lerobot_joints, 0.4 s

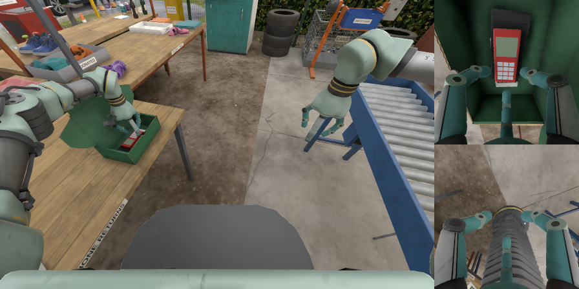R joints 111 56 -107 104 -112 106 -7, 476 -320 1000, 0 0 -100, -94 -34 0, 59, tips 0 -38 147, 33 19 146, -32 19 147. L joints 90 37 -109 51 -105 90 92, 624 388 861, 0 0 -100, -28 96 0, 55, tips 0 35 146, 34 -20 146, -28 -16 146. Torso joints 347. Base. Head 0 50. Camera 104 0 1377, 64 0 -77, 0 -100 0
{"right_j1.pos": 110.8, "right_j2.pos": 55.6, "right_j3.pos": -107.0, "right_j4.pos": 104.2, "right_j5.pos": -112.4, "right_j6.pos": 106.1, "right_j7.pos": -7.0, "right_grip.pos": 42, "right_thumb_x.pos": 0.0, "right_thumb_y.pos": -37.6, "right_thumb_z.pos": 146.6, "right_index_x.pos": 32.6, "right_index_y.pos": 18.9, "right_index_z.pos": 146.5, "right_middle_x.pos": -32.3, "right_middle_y.pos": 18.8, "right_middle_z.pos": 146.9, "left_j1.pos": 90.2, "left_j2.pos": 37.4, "left_j3.pos": -108.6, "left_j4.pos": 51.2, "left_j5.pos": -104.7, "left_j6.pos": 90.0, "left_j7.pos": 91.7, "left_grip.pos": 39, "left_thumb_x.pos": 0.0, "left_thumb_y.pos": 35.4, "left_thumb_z.pos": 146.5, "left_index_x.pos": 33.7, "left_index_y.pos": -19.5, "left_index_z.pos": 146.4, "left_middle_x.pos": -27.9, "left_middle_y.pos": -16.3, "left_middle_z.pos": 145.7, "t1.pos": 347.1, "forward.pos": 0.0, "left.pos": 0.0, "turn_left.pos": 0.0, "pan.pos": 0.1, "tilt.pos": 49.9}

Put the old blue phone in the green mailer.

{"right_j1.pos": 110.9, "right_j2.pos": 55.6, "right_j3.pos": -107.0, "right_j4.pos": 104.3, "right_j5.pos": -112.4, "right_j6.pos": 106.1, "right_j7.pos": -7.0, "right_grip.pos": 42, "right_thumb_x.pos": 0.0, "right_thumb_y.pos": -37.9, "right_thumb_z.pos": 146.6, "right_index_x.pos": 32.9, "right_index_y.pos": 19.2, "right_index_z.pos": 147.2, "right_middle_x.pos": -32.6, "right_middle_y.pos": 18.9, "right_middle_z.pos": 147.0, "left_j1.pos": 104.5, "left_j2.pos": 50.1, "left_j3.pos": -111.4, "left_j4.pos": 75.4, "left_j5.pos": -109.0, "left_j6.pos": 99.1, "left_j7.pos": 98.4, "left_grip.pos": 55, "left_thumb_x.pos": 0.0, "left_thumb_y.pos": 46.8, "left_thumb_z.pos": 146.4, "left_index_x.pos": 40.7, "left_index_y.pos": -23.7, "left_index_z.pos": 146.5, "left_middle_x.pos": -40.0, "left_middle_y.pos": -23.2, "left_middle_z.pos": 146.6, "t1.pos": 347.2, "forward.pos": 0.0, "left.pos": 0.0, "turn_left.pos": 0.0, "pan.pos": 0.1, "tilt.pos": 49.9}
